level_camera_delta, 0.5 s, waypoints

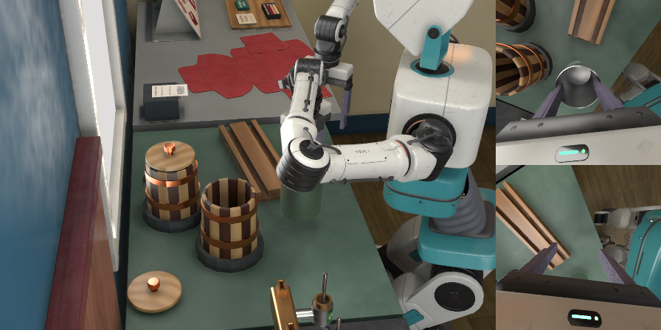R 205 929 1545, 1 100 0, 89 -1 -45, 105. L 138 942 1335, 0 100 0, 72 0 69, 74. Base. Camera 1130, 0 57 82, 100 0 0

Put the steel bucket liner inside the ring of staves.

R500500500 L500499500500500500502 B503500481
